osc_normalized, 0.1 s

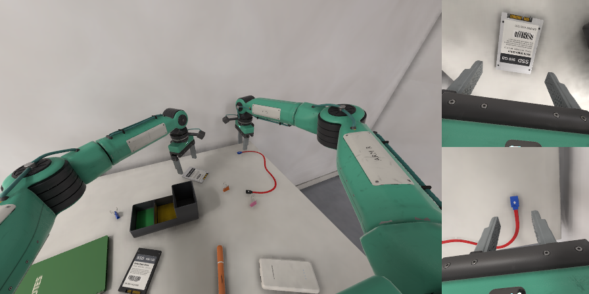R 772 -337 55, -1 0 -100, 100 3 -1, 50. L 702 -49 59, -8 -9 -99, -77 64 0, 100. Base. Head -17 35. Camera 141 -28 530, 78 -24 -58, -29 -96 0

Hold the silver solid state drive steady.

[0.000, 0.001, -0.005, 0.000, 0.001, -0.006, 0.09, 0.001, -0.001, -0.006, 0.000, 0.000, 0.000, -0.82, 0.000, 0.000, 0.000, 0.000, 0.000]
